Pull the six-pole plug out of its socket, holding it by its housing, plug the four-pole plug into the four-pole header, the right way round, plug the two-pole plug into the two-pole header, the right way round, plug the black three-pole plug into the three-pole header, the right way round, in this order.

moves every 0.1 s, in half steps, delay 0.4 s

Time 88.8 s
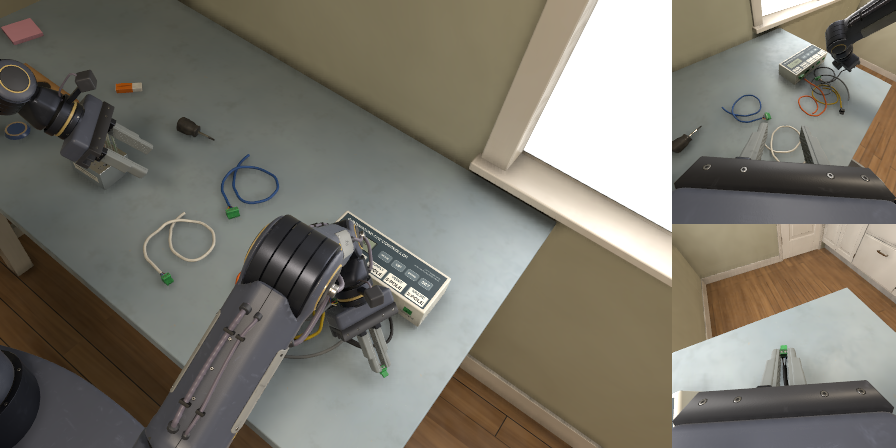C551 R543727353542568440418500443009e501630339 L437683423577564503504500400046e335615376

R506490519500460500500
R504494522500462500500
R503498525500462500500
R501498525502460499500
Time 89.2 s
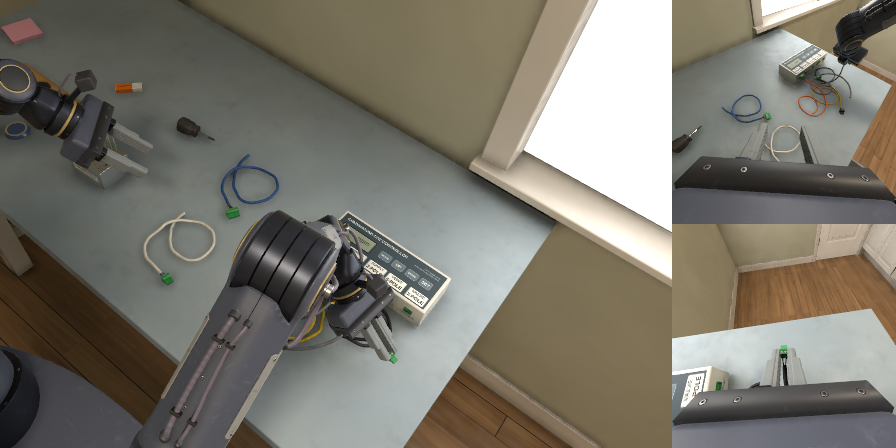C551 R545720357557568454437500423009e499622334 L437683423577564503504500400046e335615377

R500498526502458499500
R495498526501460502500
R492498529501460502500
R490500530500462500500
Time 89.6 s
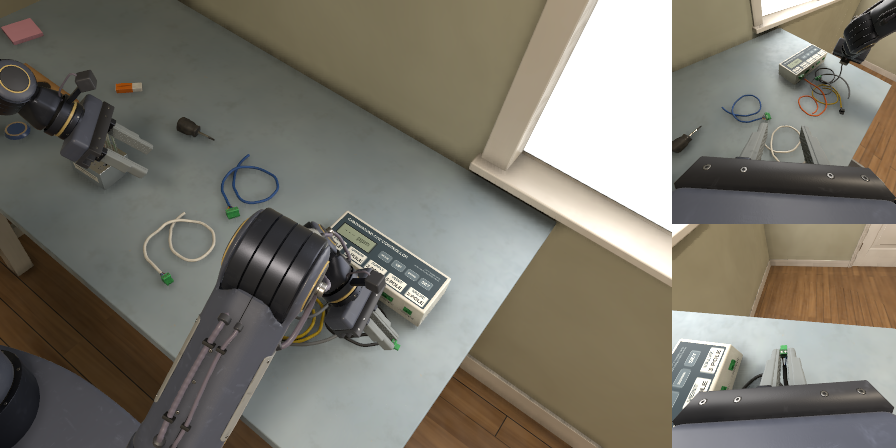C551 R546719362567568471461500408009e497618331 L437683423577564503504500400046e335615377

R488500530500460500500
R486498529500460500500
R483498528502462499500
R479500530502460499500
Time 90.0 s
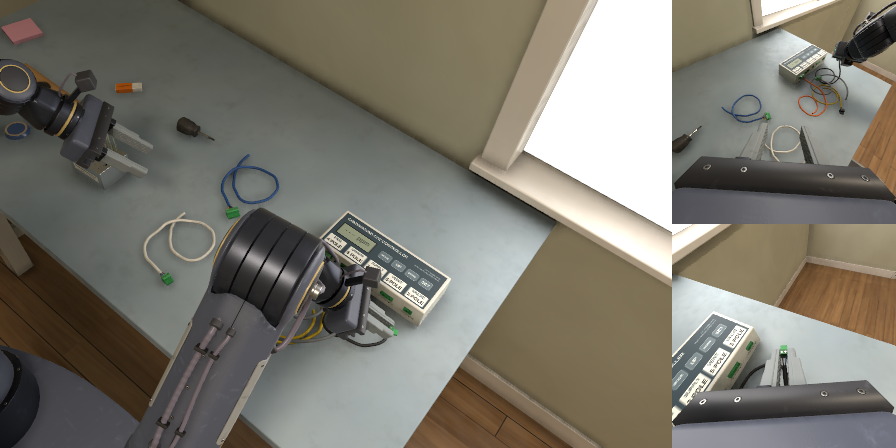C551 R545719368572569492489500401009e495615329 L437683423577564503504500400046e335615377

R478502530501460502500
R476504531501460502500
R471508531500462500500
R471512531500462500500
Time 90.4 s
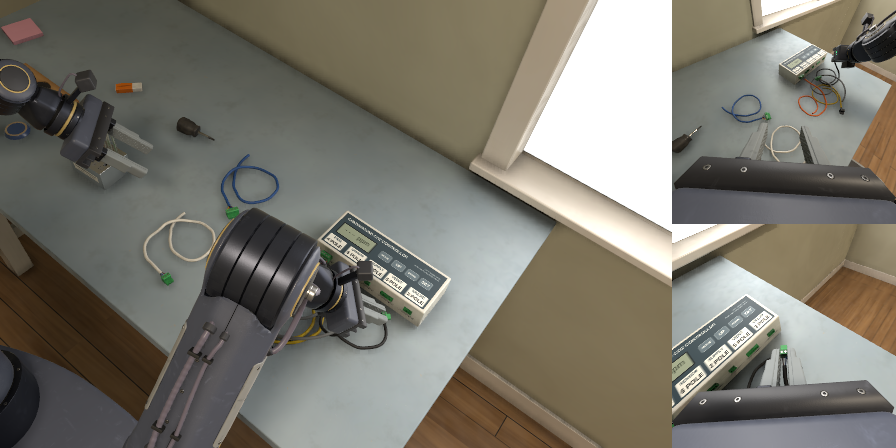C551 R542719374572568511514500401009e494612327 L437683423577564503504500400046e335615377

R471514531500462500500
R475516529500466500500
R483516528501472502500
R493516524501478502500
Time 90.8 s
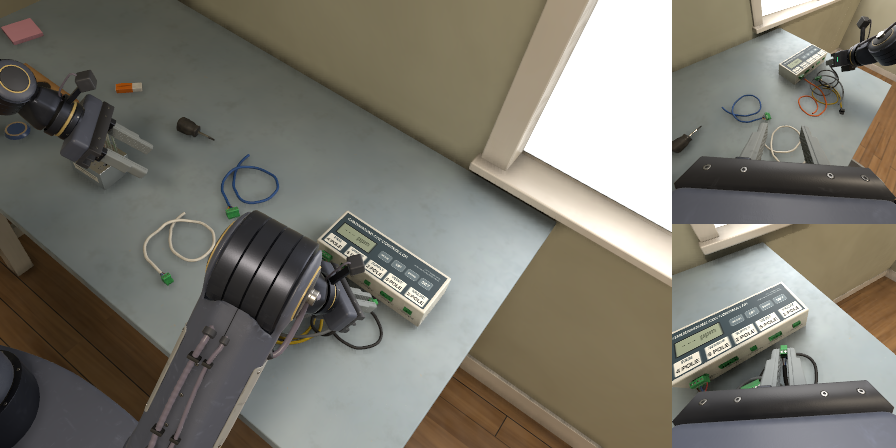C551 R536721382565568533545500411009e494611325 L437683423577564503504500400046e335615377

R501512519502488499500
R508508514502494499500
R510504509
R509502505
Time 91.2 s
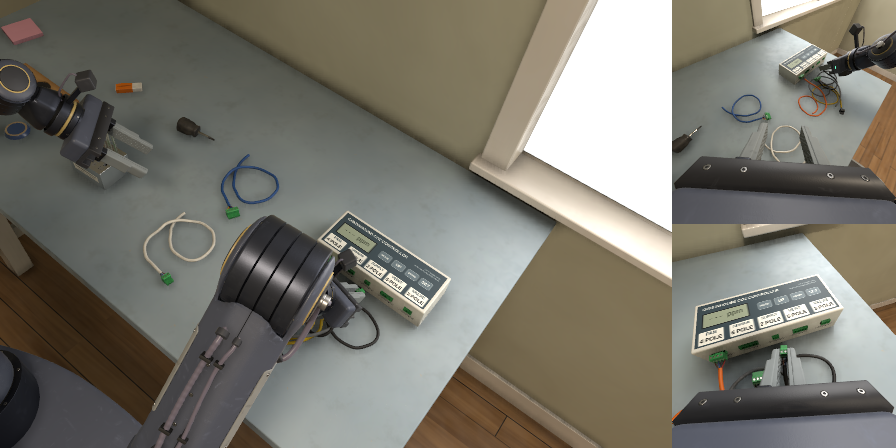C551 R532724388555569547564500423009e498613326 L437683423577564503504500400046e335615377

hold
hold
hold
hold
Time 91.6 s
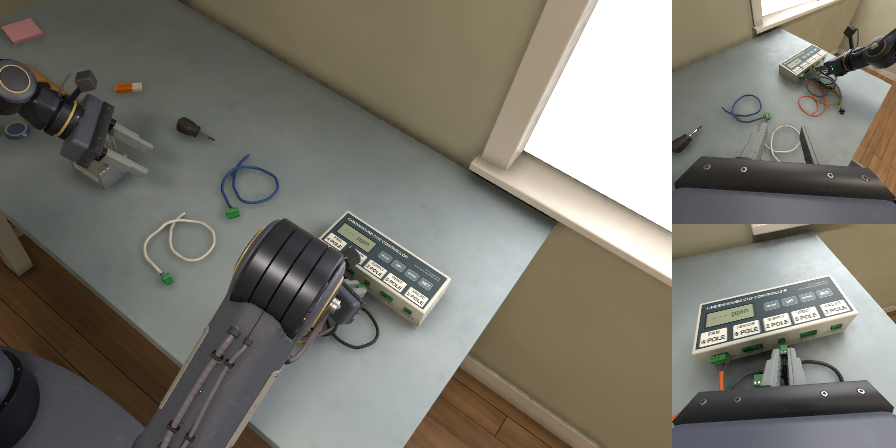C551 R533726391553568550568501426009e500616327 L437683423577564503504500400046e335615377

R503500501498500501500
R504500505497500503500
R505498507
R505498507498500501500
R501498504
R500498504500498500500
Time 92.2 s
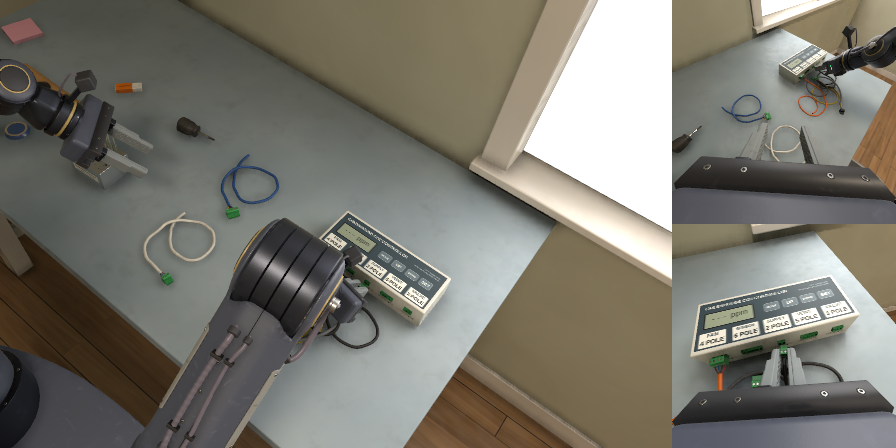C551 R534727392553569549568500426009e500616327 L437683423577564503504500400046e335615377

R502498506502484499500
R505500502502472499500
R507500502502472499500
R507500502500482500500
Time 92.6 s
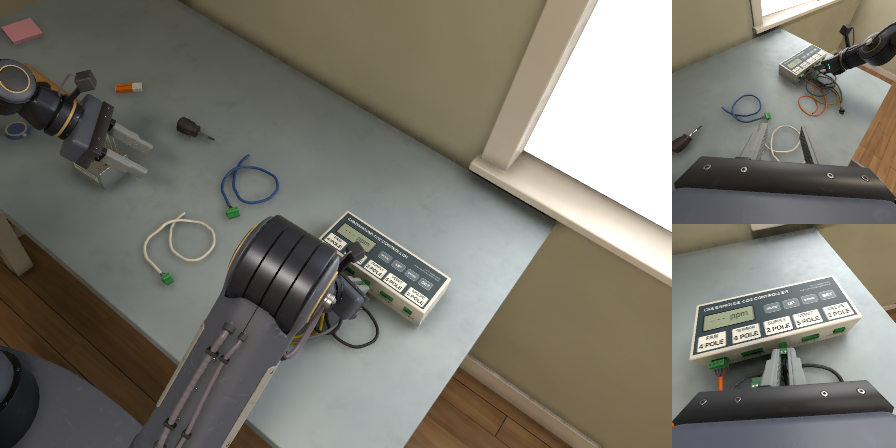C551 R534727393553570548568499426009e499616328 L436683423577564503504500400046e335615377

R505500502500490500500
hold
hold
R504500505
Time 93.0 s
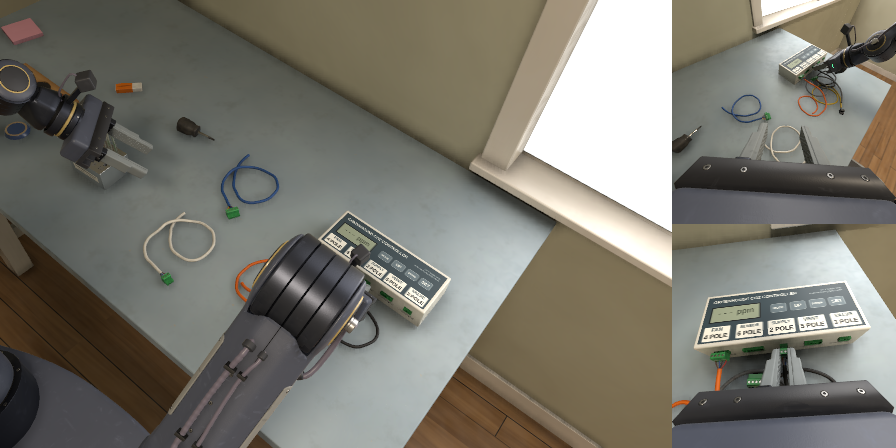C551 R535727393545570555578500437009e505617323 L437683423577564503504500400046e335615377

R507500506
R508500510
R509502512
R511504513
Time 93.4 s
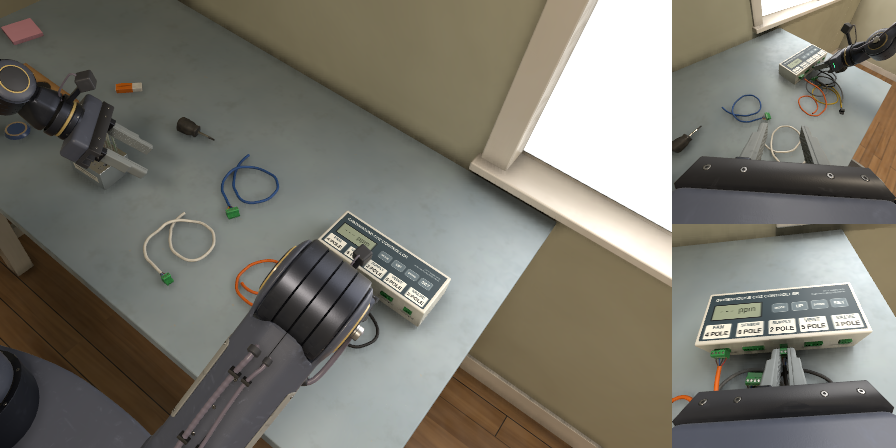C551 R535727393542570557580500440009e507617322 L436683423577564503504500400046e335615377

R512504515
hold
hold
hold
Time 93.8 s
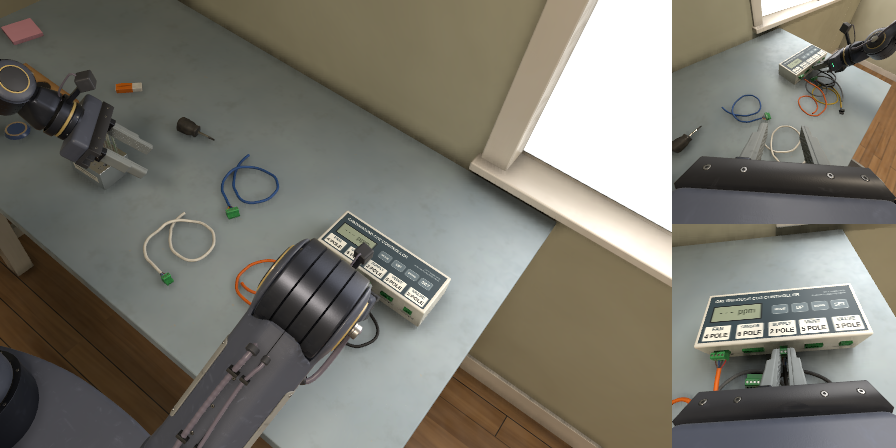C551 R536727394542571557580500440009e507617322 L436683423577564503504500400046e335615377

hold
R504500505
R499498498
R499496498
R499496498
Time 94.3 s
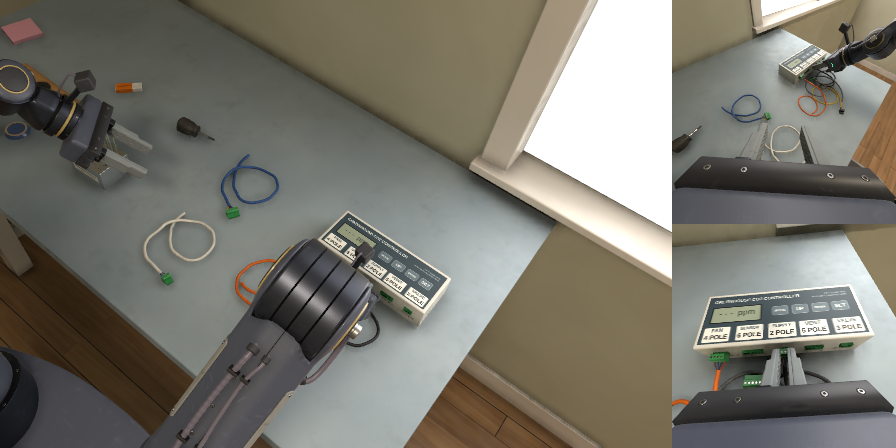C551 R536727394542571557580500440009e507617322 L436683423577564503504500400046e335615377

hold
hold
R499496498502500499516
hold
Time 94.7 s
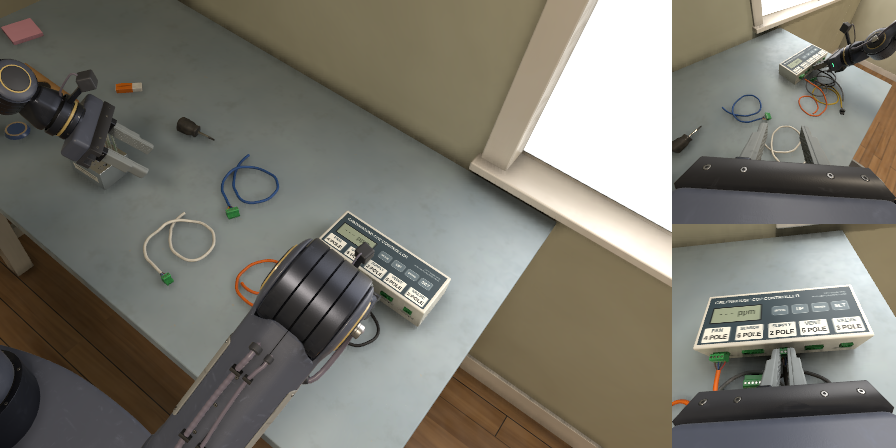C551 R536727394542570557580500440009e507617322 L437684424577564503504500400046e335615377

hold
hold
hold
hold
R498494494500500500505
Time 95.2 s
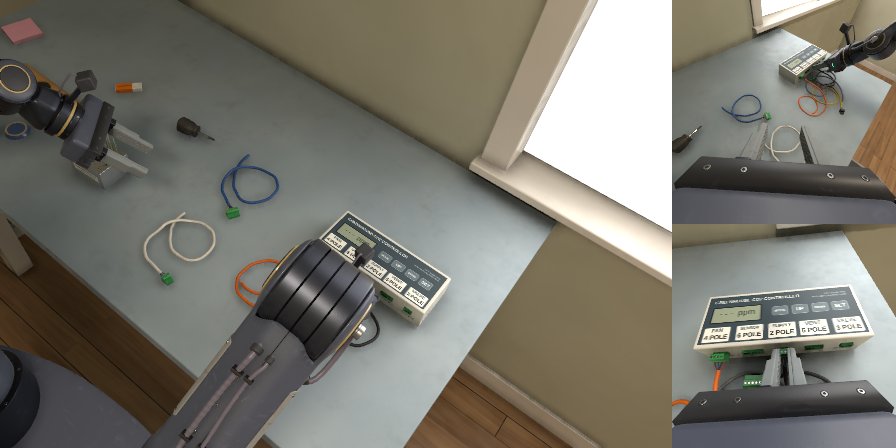C551 R536727394543570557580500440015e507617322 L437683423577564503504500400046e335615376

R494484491
R491470488500498500500
R490462485500496500500
R485462484500490500500
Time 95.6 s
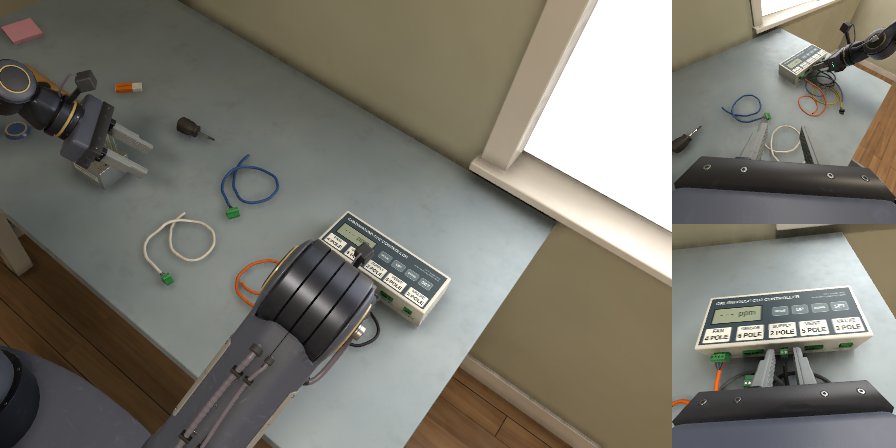C551 R536726394543570557580500440030e507617322 L437683423577564503504500400046e335615376

R479466485500484500500
R475476486500474500500
R473484487500468500500e538500444
R473492487500464500500e553512438
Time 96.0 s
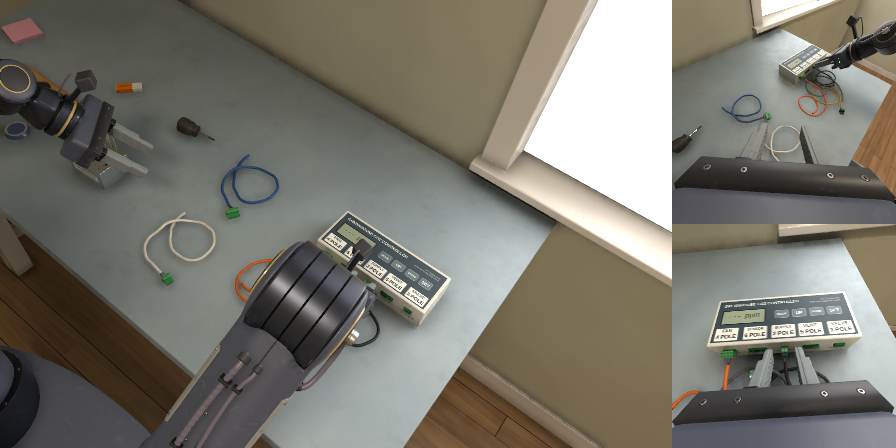C551 R534720392541570558581500442030e505613318 L437683423577564503504500400046e335615377

R471494488500460500500e557520437
R471496488500460500500e553524438
R471496488500460500500e552528441
R470496488500460500500e547530445
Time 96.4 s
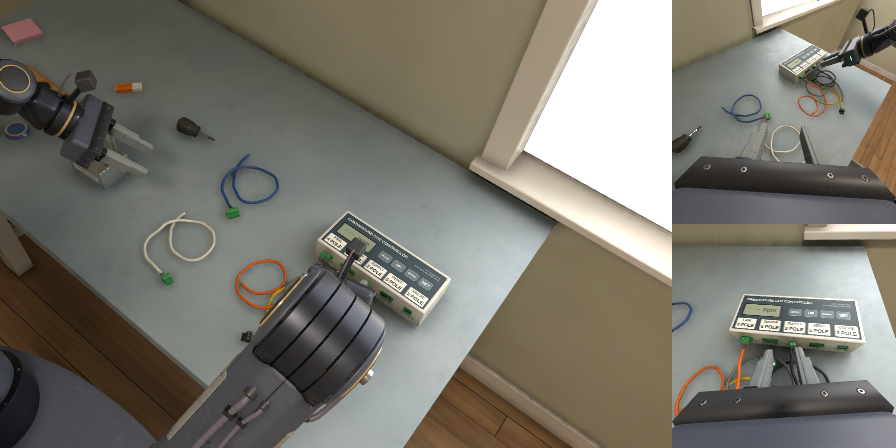C551 R528716389529570565591500459030e508610308 L437683423577564503504500400046e335615377

R470496488501460502500
R471498486501460502500
R470500484500460500500
R470502484500460500500
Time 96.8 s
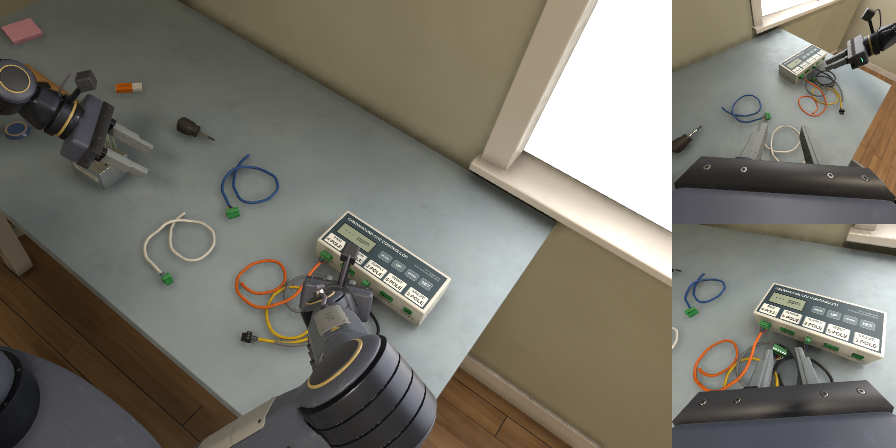C551 R522715387510570570599499487030e519614295 L437683423577564503504500400046e335615376

R468502485500460500500e512512491
R470502484500460500500e504504500
R470502484500460500500e499500509
R472504483501462502500e498500516
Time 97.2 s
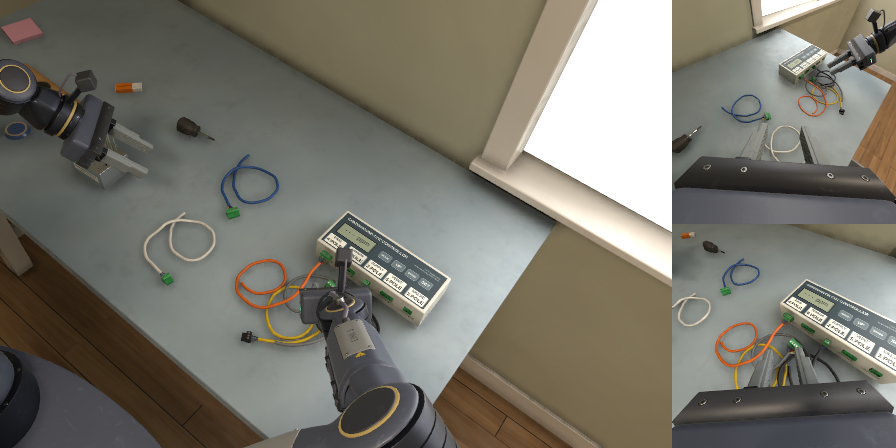C551 R517715384492571570599499512030e525619287 L437683423577564503504500400046e335615376

R469506482500460500500e494498524
R469508482500460500500e493496531
R471508481500460500500e492496535
R473508481500462500500e491498538
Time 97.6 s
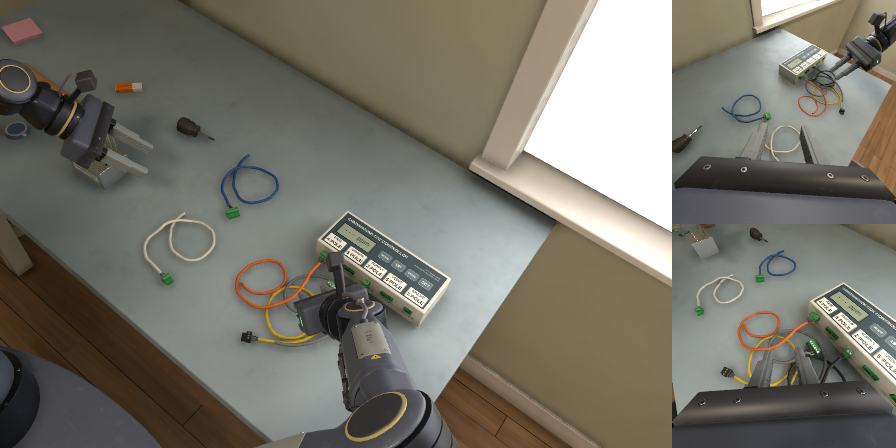C551 R511716381472571565591499540030e527620286 L437683423577564503504500400046e335615377

R471508481500460500500e488498541
R471510481498460501500e485500545
R473512481498460501500e484502547
R474512478499460498500e483502550
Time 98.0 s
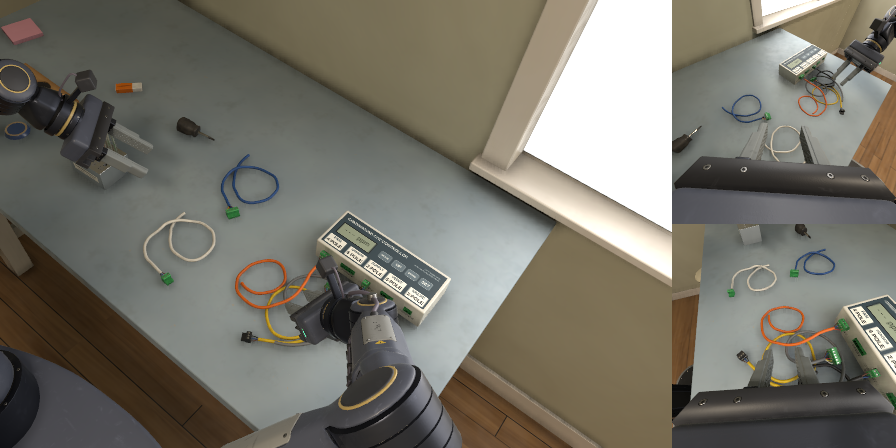C551 R504717377452570553574499567030e525619291 L437683423577564503504500400046e335615377

R474512478500460500500e481502550
R473514481500462500500e480504553
R475514480500462500500e478506554
R477512481500464500500e478504547
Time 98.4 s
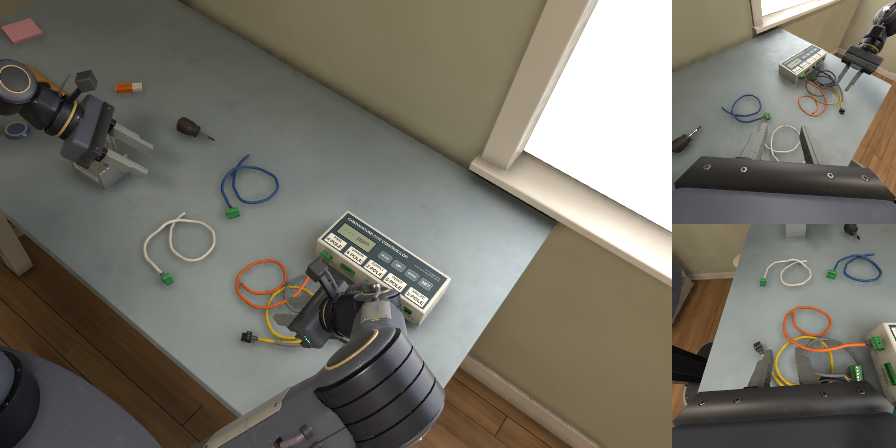C551 R498720373439570536551500586030e523619300 L437683423577564503504500400046e335615376

R483510483500470500500e479506540
R486508486500478500500e482504531
R490504491500486500500e487502520
hold
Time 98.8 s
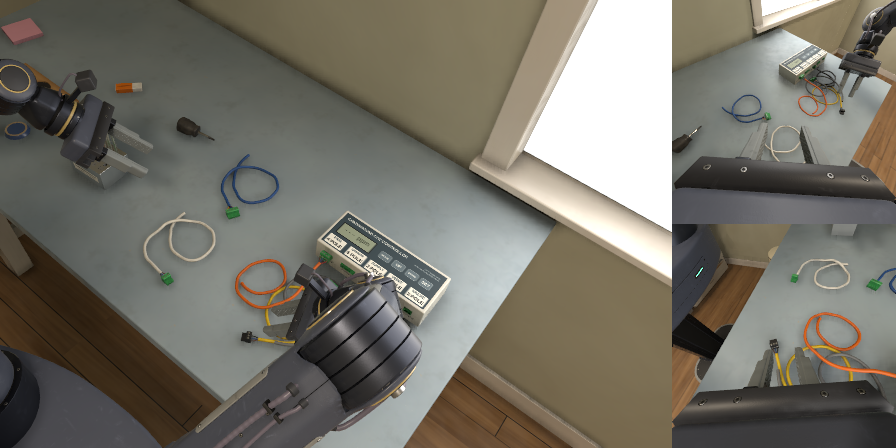C551 R493723369431570518526500597030e518620311 L437683423577564503504500400046e335615376

R499498498500498500500
R501498497
hold
R499500498
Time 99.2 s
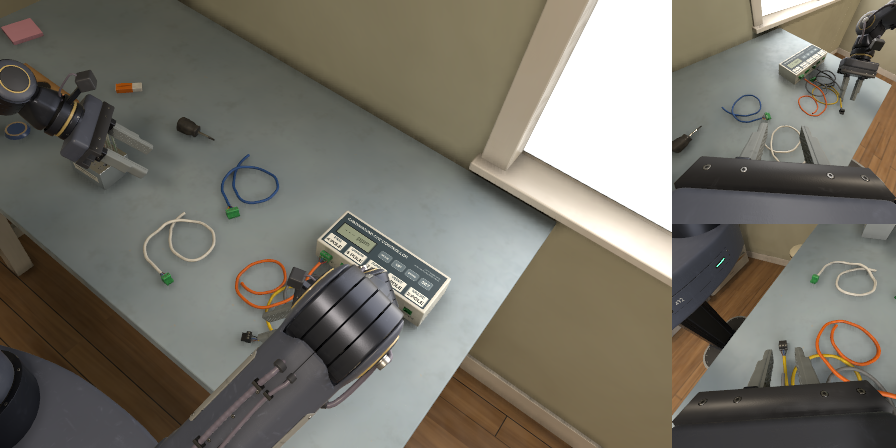C551 R490724367429570508511500599030e515621317 L437683423577564503504500400046e335615376

R495504498
R488510498500498500500e491502516
R482518498e484504526
R477524501
R478526500
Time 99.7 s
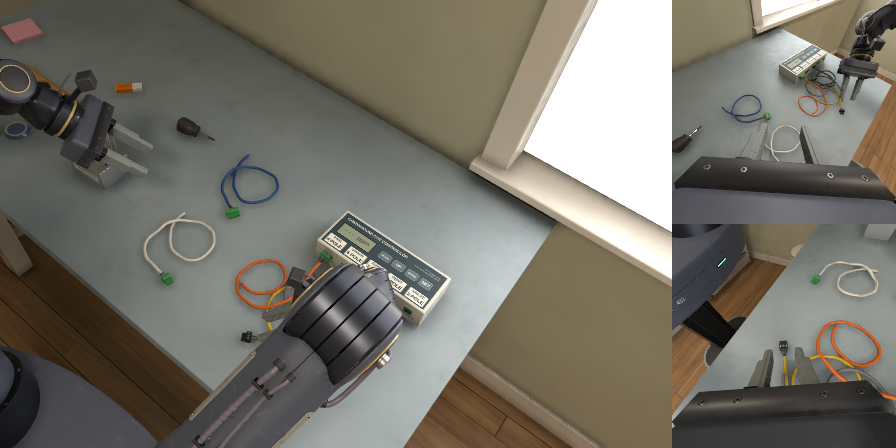C551 R490724367429570508511500599030e515621318 L437683423577564503504500400046e335615376

R483524500499498498500
R488522498
R493520498
R497514497
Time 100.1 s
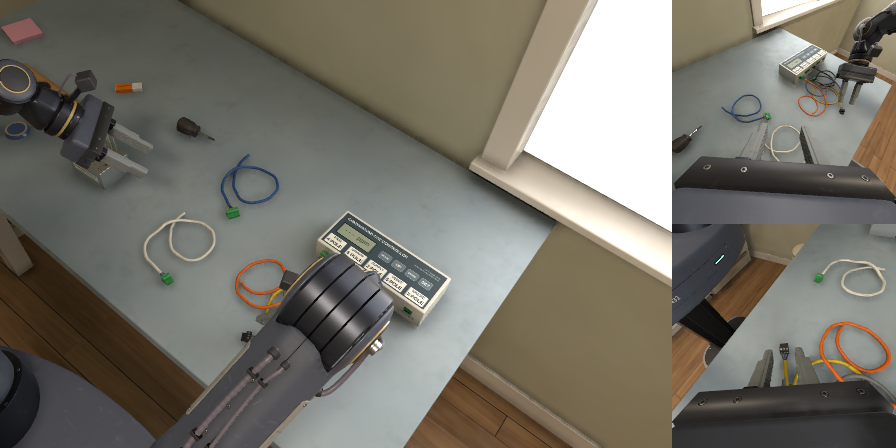C551 R488727367429570507510500599030e513622322 L437683423577564503504500400046e335615376

R497508497
R499504498
hold
hold
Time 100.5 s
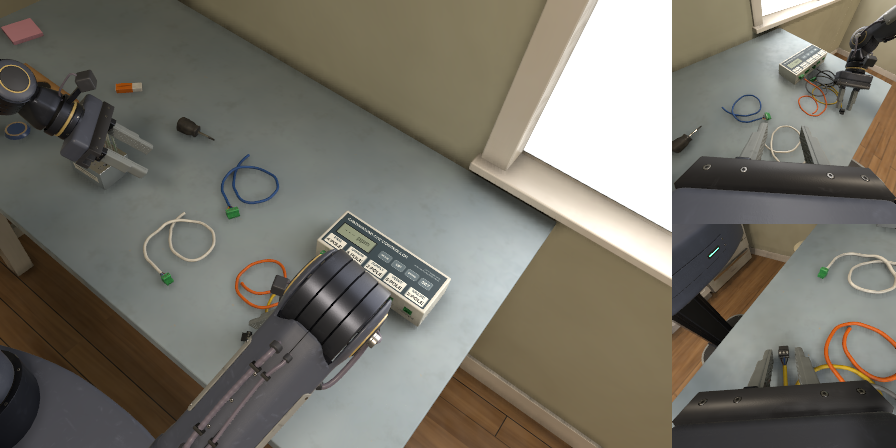C551 R484733368430571506509500600030e513625324 L437683423577564503504500400046e335615376

R499498498502500499470
hold
hold
hold
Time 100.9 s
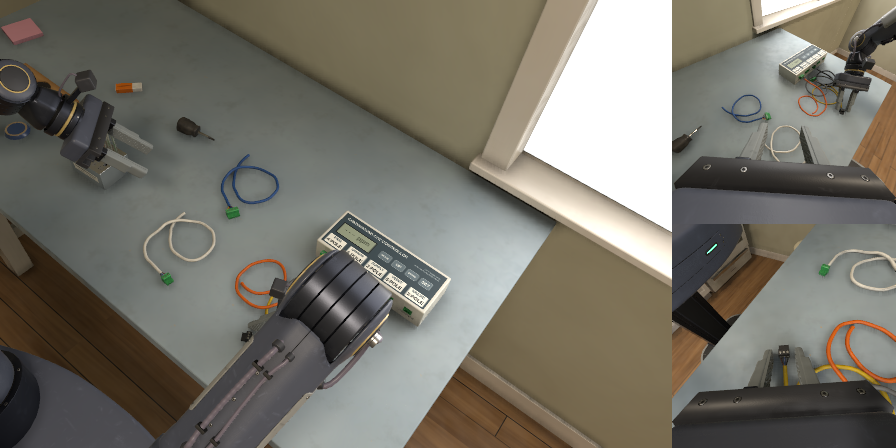C551 R484734368430571506509500600030e513626325 L437683423577564503504500400046e335615376

hold
hold
hold
hold
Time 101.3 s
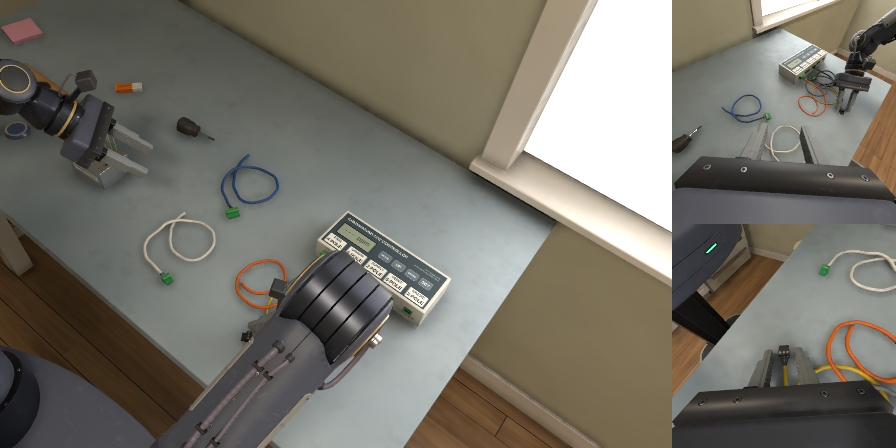C551 R484734368430571507509500600023e513625325 L437683423577564503504500400046e335615376

R501494497
R502486499500502500500
R503476501500506500500
R504470500500512500500
R512464502500520500500
R517462504500528500500
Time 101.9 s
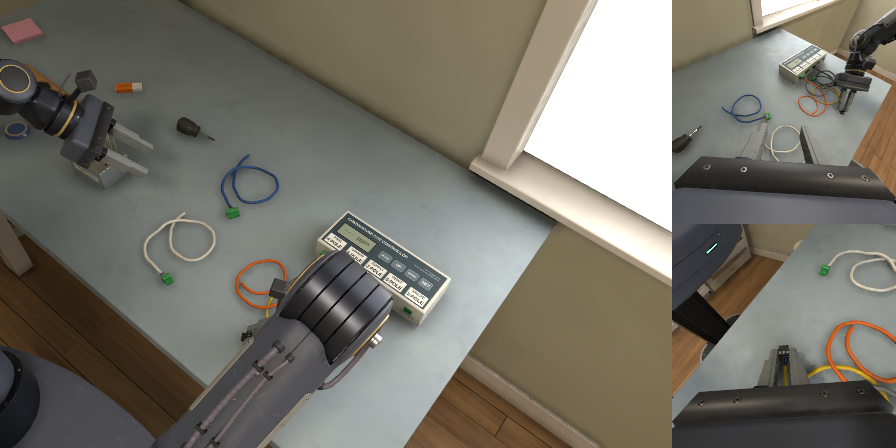C551 R484734368430571507509500600014e513625324 L437683423577564503504500400046e335615376

R521464505500534500500
R524466506500538500500
R526472507501540502500
R526480507500540500500
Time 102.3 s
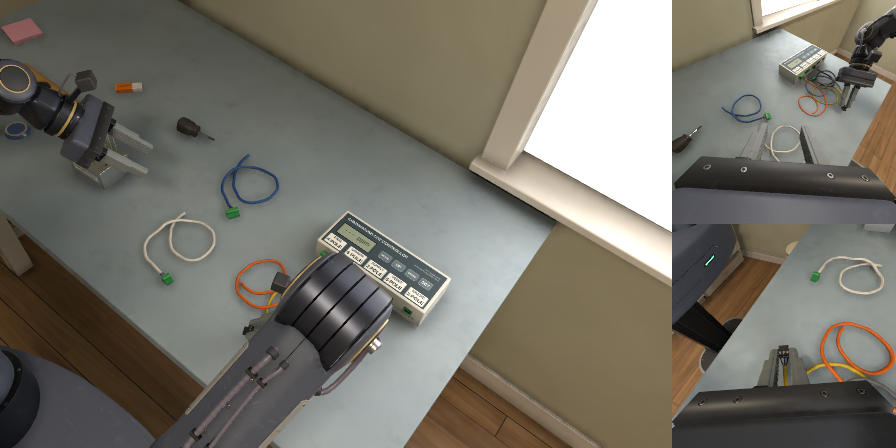C551 R485728368431571513518500598014e512620320 L437683423577564503504500400046e335615376

R531488507500540500500
R533492508500540500500
R535496508500538500500
R538496509499540498500
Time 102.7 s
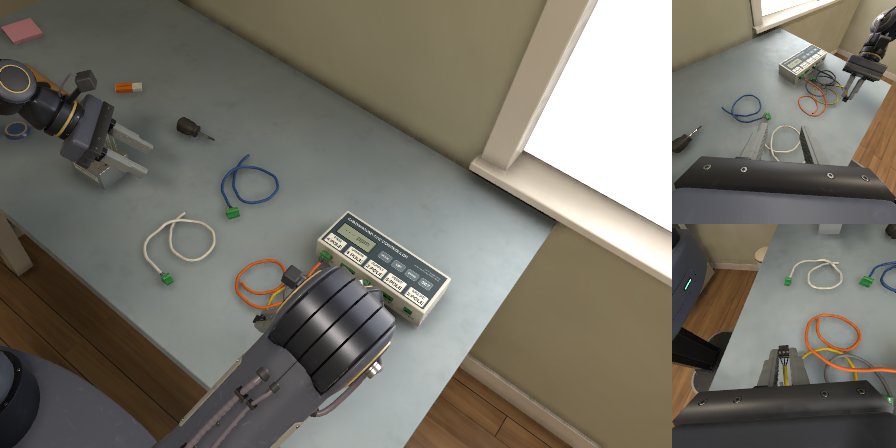C551 R490721370436571530543500590014e511614312 L437683423577564503504500400046e335615376

R540498508499540498500
R542498507501540497500
R543500506502540499500
R548498507500540500500
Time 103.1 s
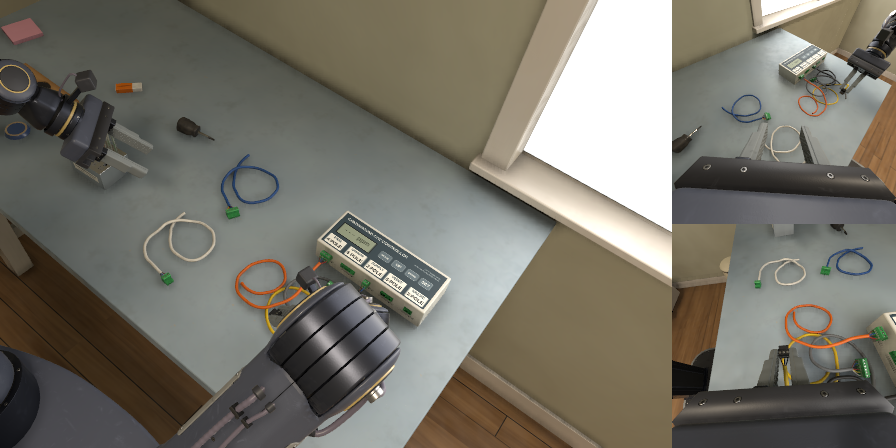C551 R497720372447571547567500574014e512611306 L437683423577564503504500400046e335615376

R550498506500540500500
R549498504499538498500
R553500503499538498500
R555500502500540500500
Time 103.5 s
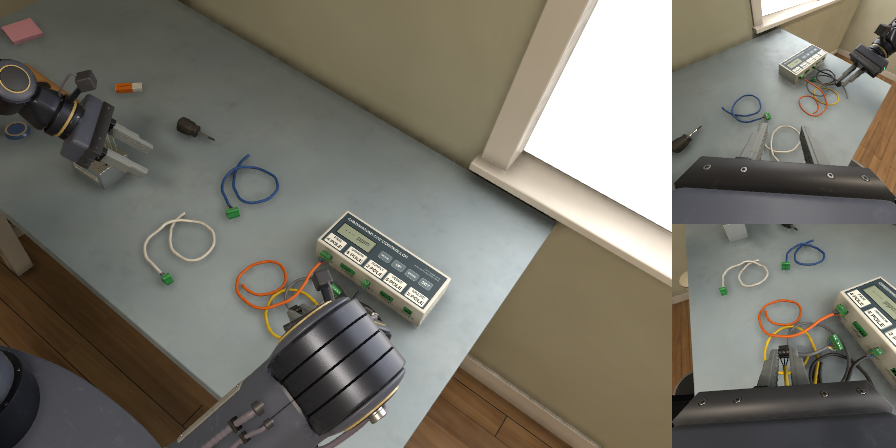C551 R506720374464571560585500552014e512610301 L437683423577564503504500400046e335615376

R556498499500540500500
R559498498500540500500
R559502498500538500500
R561506497500540500500
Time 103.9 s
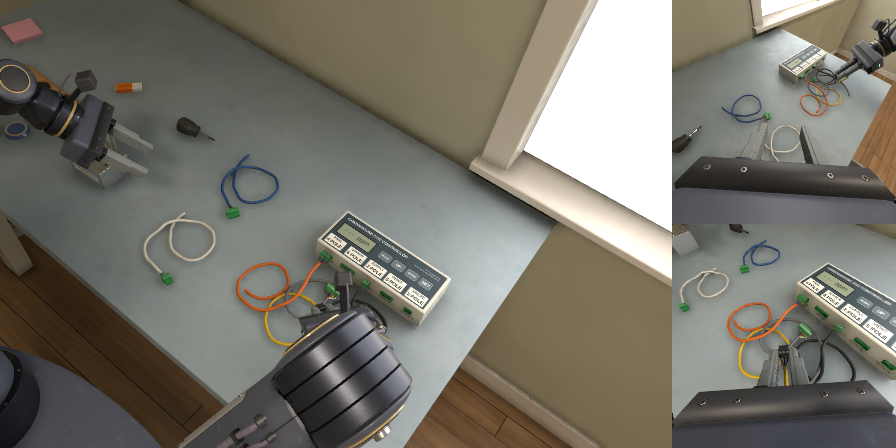C551 R517720375482572567597500526014e513610298 L437683423577564503504500400046e335615376

R562508495499540498500e482496537
R564512492499540498500e471496557
R564514492500538500500e469500564
R562514493500536500500e471506563
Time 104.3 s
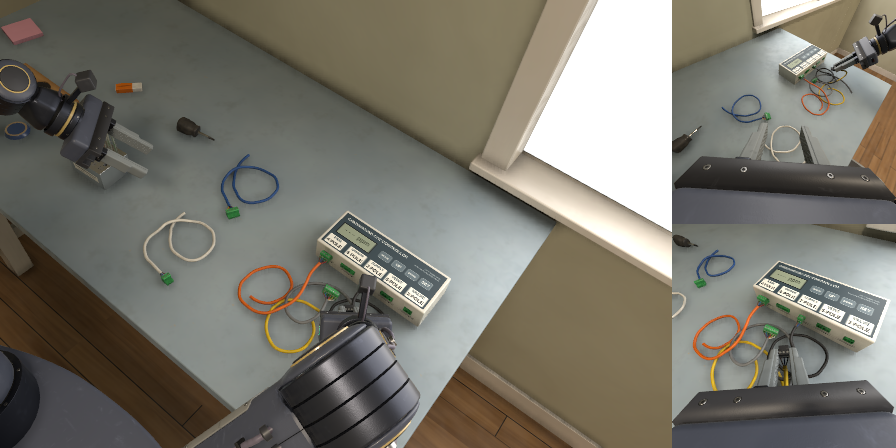C551 R529720375502572569600501497014e515611296 L437683423577564503504500400046e335615376

R553514498499528498500e476510559
R541514505499522498500e481514555
R528510510500514500500e487514542
R518508512e491514532
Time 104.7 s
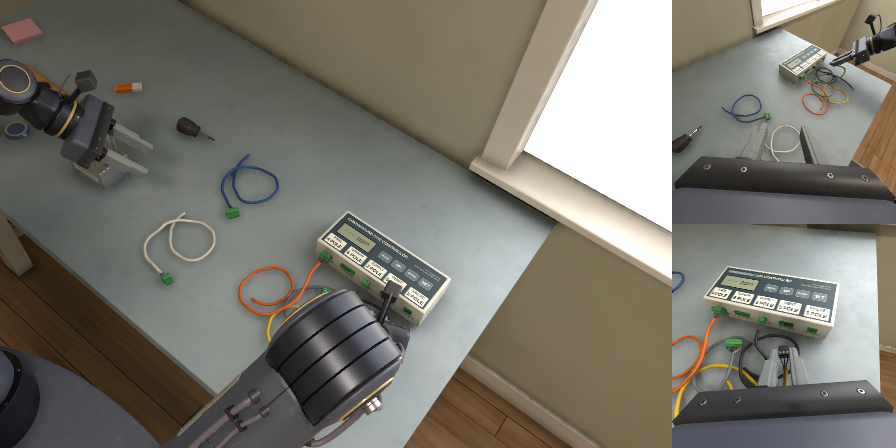C551 R542723374521572566595501469014e511610306 L437683423577564503504500400046e335615376

R511506511
R505502507
R501500502
R500500500
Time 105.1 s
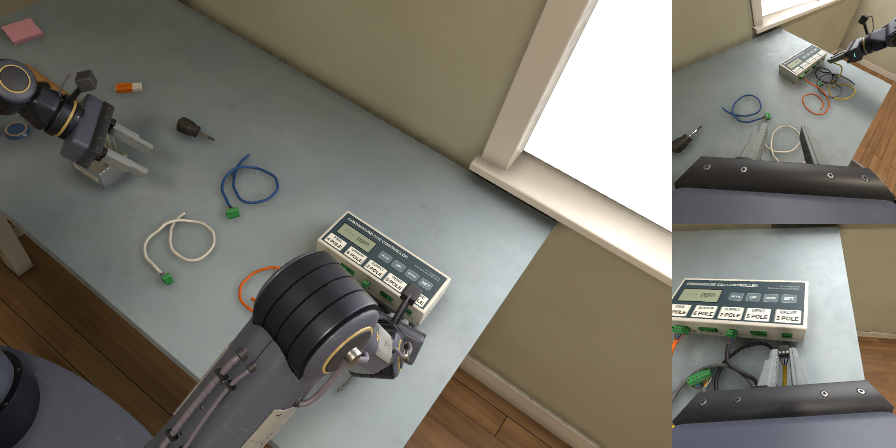C551 R551726375531573561589501454014e507613316 L437683423577564503504500400046e335615376

hold
hold
R503498501499500498500
R504498505
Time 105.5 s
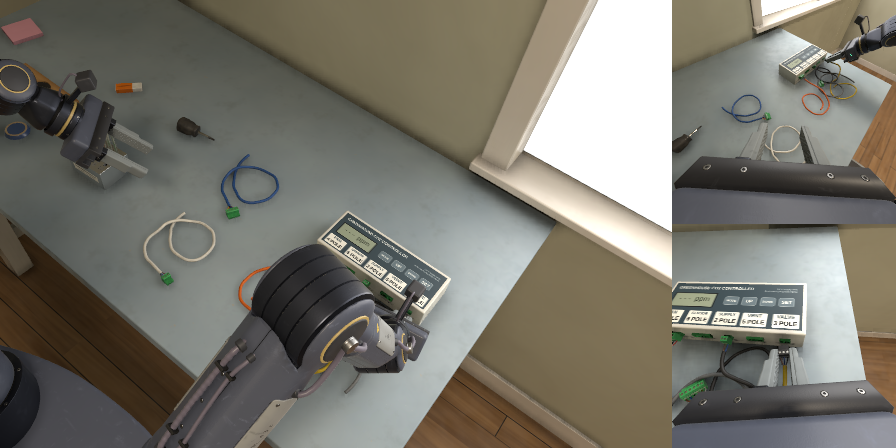C551 R552727377532573561588501453014e507614318 L437683423577564503504500400046e335615376

R505498507
R506498504
R506498500
R507498497500504500500
